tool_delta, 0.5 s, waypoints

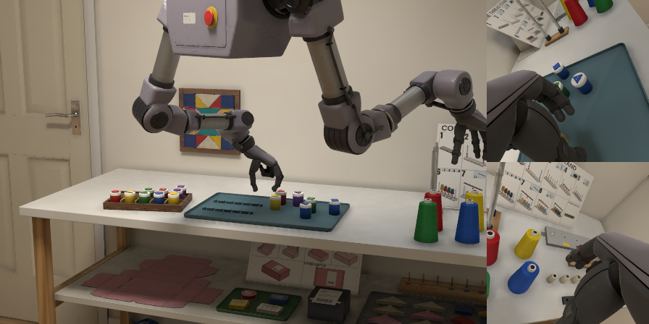R 587 347 1754, 0 100 0, 79 0 61, 96, tips 15 -12 123, 26 105 124, 5 106 125, -16 106 122, -40 102 103. L 68 513 2109, 0 100 0, -100 0 -7, 44, tips 15 -17 125, 23 -76 125, 5 -76 125, -11 -40 66, -27 -38 59. Base. Camera 610, 0 20 98, 100 0 0

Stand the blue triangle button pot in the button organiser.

R500500500500500500500 L536381508500500563500t500501500i500500500m500500500r500500500l500500500 B500500500
